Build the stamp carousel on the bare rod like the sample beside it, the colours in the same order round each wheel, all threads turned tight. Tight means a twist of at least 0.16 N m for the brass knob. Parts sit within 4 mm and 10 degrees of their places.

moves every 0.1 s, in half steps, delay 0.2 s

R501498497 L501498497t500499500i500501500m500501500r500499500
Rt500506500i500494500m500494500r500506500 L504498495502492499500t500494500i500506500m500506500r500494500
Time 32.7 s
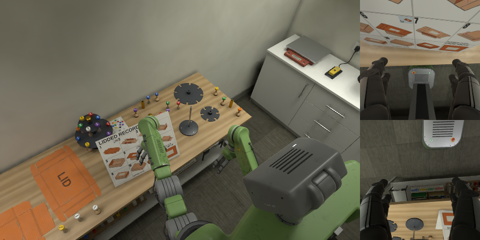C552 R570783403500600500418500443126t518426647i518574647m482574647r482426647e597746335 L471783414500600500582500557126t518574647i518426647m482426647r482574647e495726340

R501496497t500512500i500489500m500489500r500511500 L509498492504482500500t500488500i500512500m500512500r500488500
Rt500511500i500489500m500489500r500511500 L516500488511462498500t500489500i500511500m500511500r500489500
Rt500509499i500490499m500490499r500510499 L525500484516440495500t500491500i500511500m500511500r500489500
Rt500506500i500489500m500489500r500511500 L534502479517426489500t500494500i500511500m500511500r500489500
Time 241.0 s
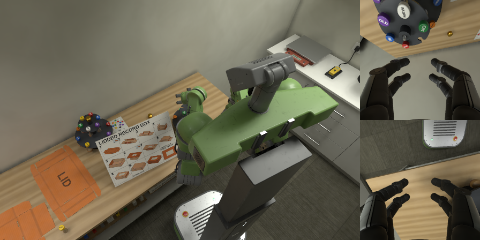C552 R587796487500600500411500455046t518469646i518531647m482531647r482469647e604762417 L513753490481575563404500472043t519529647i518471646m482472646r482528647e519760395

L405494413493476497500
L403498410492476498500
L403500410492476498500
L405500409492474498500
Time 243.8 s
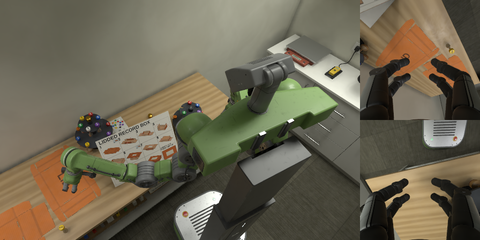C552 R587796487500600500411500455046t518469646i518531647m482531647r482469647e604762417 L384771364470595502494501400043t519529647i518471646m482472646r482528647e470748367

L451582408500476496500
L454578411500476496500
L456574414500478496500
L464564428501480497500
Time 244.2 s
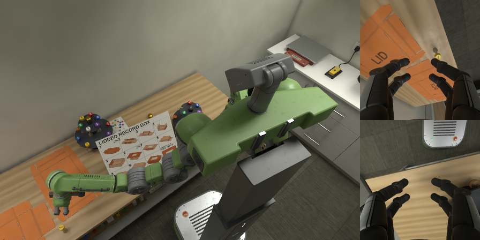C552 R587796487500600500411500455046t518469646i518531647m482531647r482469647e604762417 L373788344476597497511500401043t519529647i518471646m482472646r482528647e462747359

L475544449502486499500
L487524472500492500500
L496510490
L502502499
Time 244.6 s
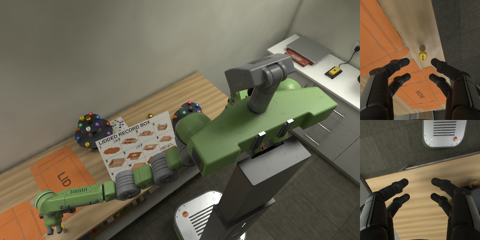C552 R587796487500600500411500455046t518469646i518531647m482531647r482469647e604762417 L366801329481598495525500403043t519529647i518471646m482472646r482528647e453740352

hold
hold
L497520499t499496500i500504501m500503501r500497500
L494538499499500503500t499492498i500511498m500510498r500489497
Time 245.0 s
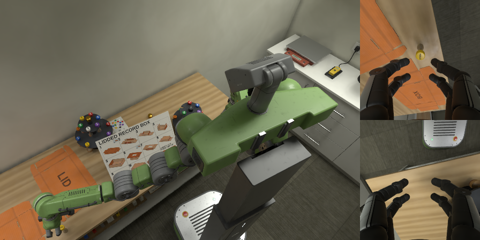C552 R587796487500600500411500455046t518469646i518531647m482531647r482469647e604762417 L365802328480598495526500403043t519529647i518471646m482472646r482528647e452739352

L496542498t500498500i500501500m500501500r500498500
L497534499t500495499i500506499m500506499r500494499
L499518498t500501501i500498501m500497501r500503501
L502504499m500498501
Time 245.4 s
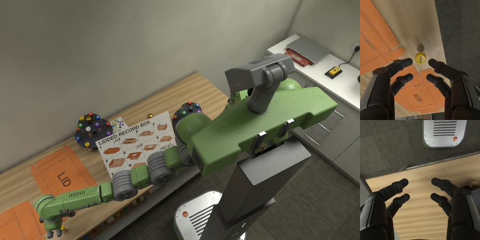C552 R587796487500600500411500455046t518469646i518531647m482531647r482469647e604762417 L364810328480598494526500403032t518524646i518476646m482477646r482523646e450738351

hold
L504498500
Lt500497500i500503500m500503500r500498500
Lt500491500i500508500m500509500r500492500
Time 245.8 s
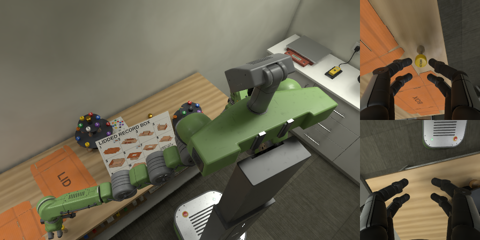C552 R587796487500600500411500455046t518469646i518531647m482531647r482469647e604762417 L363812328479598494526500403033t518525647i518476646m482476647r482524646e450738351

L502500499t500488500i500512500m500512500r500489500
L502498499t500494500i500505500m500505500r500490500
L503494501t500500499i500500499m500505499r500496500
L503488501t500492497i500510496m500507497r500495498
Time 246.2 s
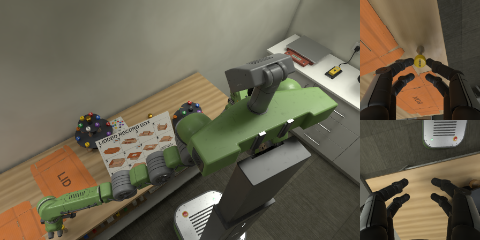C552 R587796487500600500411500455046t518469646i518531647m482531647r482469647e604762417 L363812328479598494526500403020t518517647i518481647m482483647r482518646e450738351

L503476505t500481492i500526489m500522490r500481491
L509456522500502500500t500472486i500539479m500533480r500468481
L514438545500504500500t500469482i500544473m500531478r500469478
L521428574500506500500t500470484i500541476m500527482r500472482
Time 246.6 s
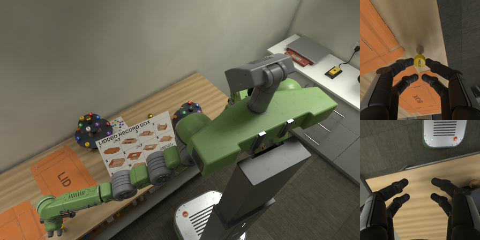C552 R587796487500600500411500455046t518469646i518531647m482531647r482469647e604762417 L363810328479598494526500403018t518516647i518482646m482494643r482508644e450738352

L526426597502508499500t500472485i500539478m500525484r500474484
L529428610502510499500t500473486i500538479m500524485r500475485
L530426611502510499500t500474486r500476485
L530428611501510497500t500474487i500537480m500523486
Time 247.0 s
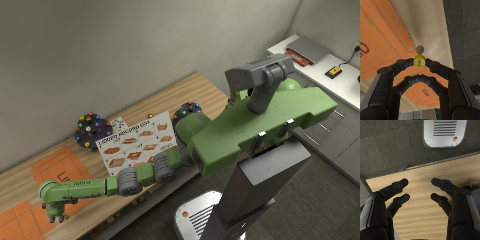C552 R587796487500600500411500455046t518469646i518531647m482531647r482469647e604762417 L367794345479598496521500402016t518515646i518483646m482496642r482506642e457745361

L527428611501510497500
L528428612500510500500r500477486
L530426611500510500500
L531426613501510497500t501475487i500536480m500522486
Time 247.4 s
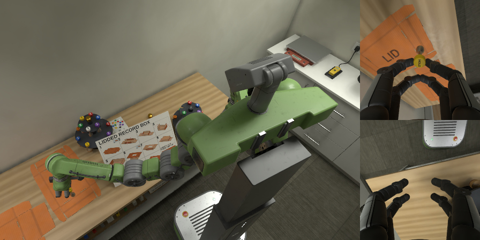C552 R587796487500600500411500455046t518469646i518531647m482531647r482469647e604762417 L373779368479598497514500401016t518515646i518483646m482496642r482506643e460744371

L529426614501510497500i500536481m500522487
L528426612502510499500
L529426610502510499500
L529426610502510499500
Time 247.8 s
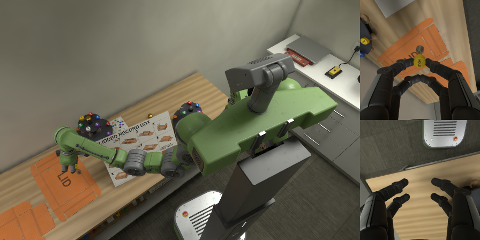C552 R587796487500600500411500455046t518469646i518531647m482531647r482469647e604762417 L379764392479598498507500400017t519515646i518483646m482496642r482506643e460737382

L530426611500510500500
L530428608500510500500
L530428608502510499500
L530428608502510499500
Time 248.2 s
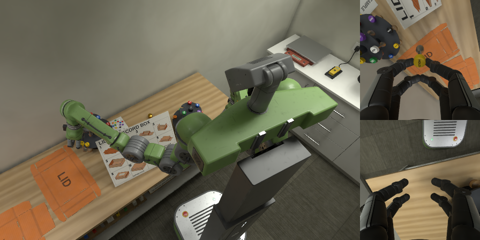C552 R587796487500600500411500455046t518469646i518531647m482531647r482469647e604762417 L384749416478598500500500400017t519515646i518483646m482496642r482506643e460726393

L532430607500510500500
L544446600500510500500
L561470589502508499500
L583502576503508501500
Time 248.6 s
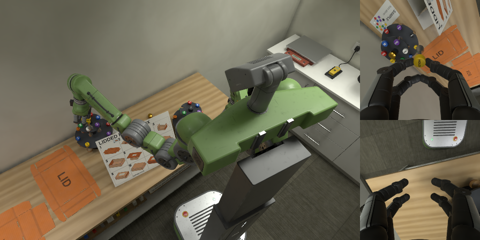C552 R587796487500600500411500455046t518469646i518531647m482531647r482469647e604762417 L390737436479598501494500400017t519515646i518483646m482496642r482506643e460716403

L601526564501510502500
L612540557500510500500
L613544556499510498500
L613546556501510497500
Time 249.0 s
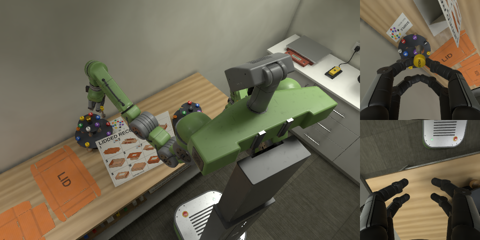C552 R587796487500600500411500455046t518469646i518531647m482531647r482469647e604762417 L406736453479598503487500401017t519515646i518483646m482496642r482506643e469715409

L612546557502510499500
L611546556500510500500
L611546556499510498500
L613546556501510497500
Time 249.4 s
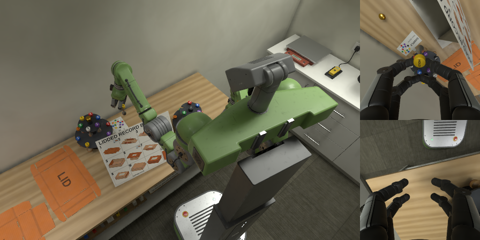C552 R587796487500600500411500455046t518469646i518531647m482531647r482469647e604762417 L432747467479598505479500402016t519515646i518483646m482496642r482506643e487726412

L613546556501510497500
L611544556502508499500t499475488i501536481
L611544556500508500500i501536481
L611546556500510500500i501536481r500478487
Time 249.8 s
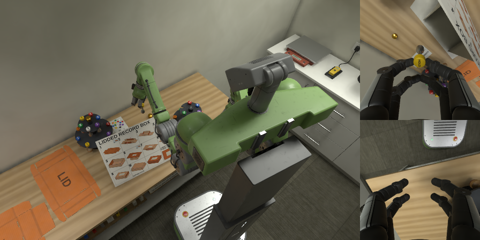C552 R587796487500600500411500455046t518469646i518531647m482531647r482469647e604762417 L456757479480598506472500404016t519515646i518483646m482496642r482506643e498735415

L611546556501510497500i501536481
L611544556501510497500i501535481
L610542554502510499500i501535481m500521487
L604540546502510499500t500476488i501535482
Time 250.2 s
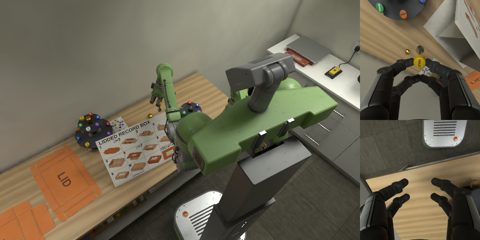C552 R587796487500600500411500455046t518469646i518531647m482531647r482469647e604762417 L476766490480598506467499406017t518515646i518483646m482496642r482506643e505740420

L593534531502508499500i501535482
L568524514i501535482m500521488r500479488
L540514501i501535482
L518504496i501535482
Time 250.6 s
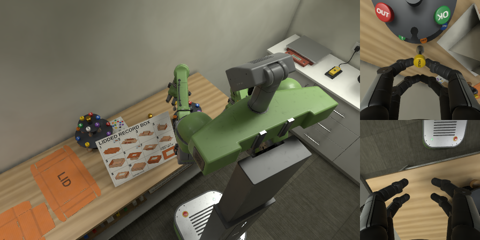C552 R587796487500600500411500455046t518469646i518531647m482531647r482469647e604762417 L498774500480598507461499408017t518515646i518483646m482496642r482506643e514745425

Li501535481
L498498497i501535482
hold
hold
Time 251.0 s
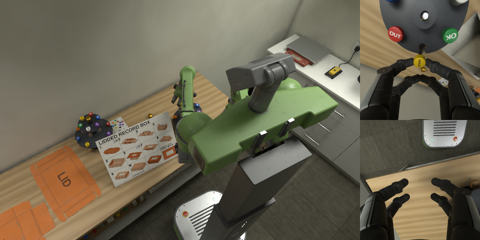C552 R587796487500600500411500455046t518469646i518531647m482531647r482469647e604762417 L504776501481598508461500408017t518515646i518483646m482496642r482506643e517746425

hold
hold
hold
L498498497
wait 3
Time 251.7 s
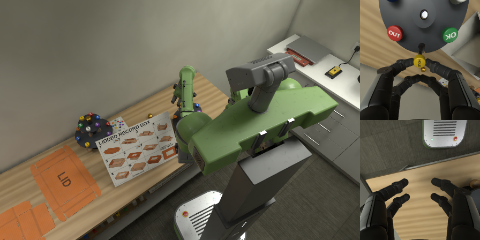C552 R587796487500600500411500455046t518469646i518531647m482531647r482469647e604762417 L504776501481598508461500408017t518515646i518483646m482496642r482506643e516746425

L508498490
L517498485
L523502483
L524504485e510502489
L517508489e506502491
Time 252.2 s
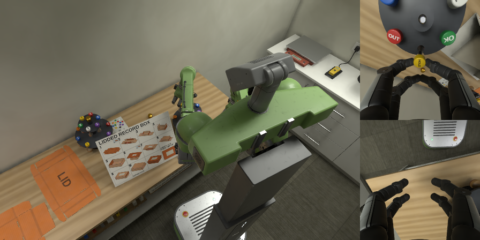C552 R587796487500600500411500455046t518469646i518531647m482531647r482469647e604762417 L505776499481598508461500408017t518515646i518483646m482496642r482506643e517746424

L507510493e502504496
L501508497e500504500
L499502498
hold
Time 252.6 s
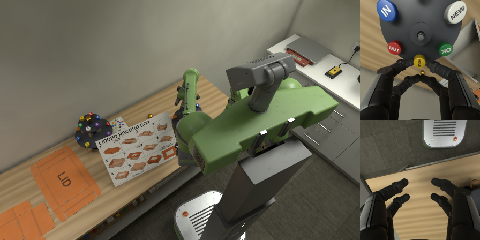C552 R587796487500600500411500455046t518469646i518531647m482531647r482469647e604761417 L509778498481598508461500408017t518515646i518483646m482496642r482506643e519747422

hold
Lt500482492i500527488m500516491r500484491
L501500497t500494498i500510497m500506498r500494498
Lt500501500i500499500m500499500r500501500
Lt500501500m500499500r500501500
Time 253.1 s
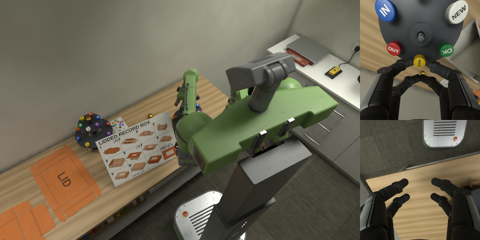C552 R587796487500600500411500455046t518469646i518531647m482531647r482469647e604761417 L509779498481598508461500408017t518515647i518482647m482496642r482506643e519748421

Lt500501500i500499500m500499500r500501500
Lt500502500i500498500m500498500r500501500
Lt500505500i500495500m500492501r500507501
Lt500510499i500489500m500484502r500515502
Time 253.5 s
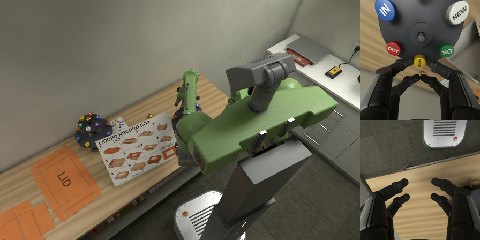C552 R587796487500600500411500455046t518469646i518531647m482531647r482469647e604761417 L509779498481598508461500408022t518518647i518480647m482494643r482509644e519748422

L498494497t500503499i500496499m500490502r500509501
L498484497t501505500i500494500m500488502r500511502
L487472494t501506500i500494500m500488501r500511501
L467460492501500502500i500496500m500490501
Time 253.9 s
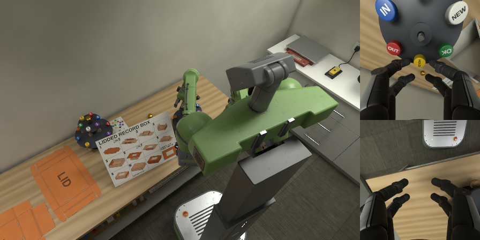C552 R587796487500600500411500455046t518469646i518531647m482531647r482469647e604761417 L509778498481598508461500408036t518525646i518473646m482481645r482520645e519748422

L435458491502500503500t500503500m500494501
L405462489503498505500r500503500
L388476488503498508500m500498500
L378490487503498508500m500499500
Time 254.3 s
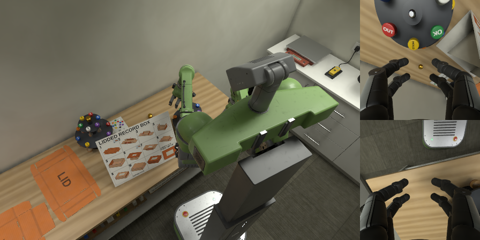C552 R588796487500600500411500455046t518469646i518531647m482531647r482469647e604761417 L499771497479597509461500408046t519531647i518469646m482470647r482530646e516744422

L381508487503498508500
L388520488503498508500
L408524489
L436516493503498505500
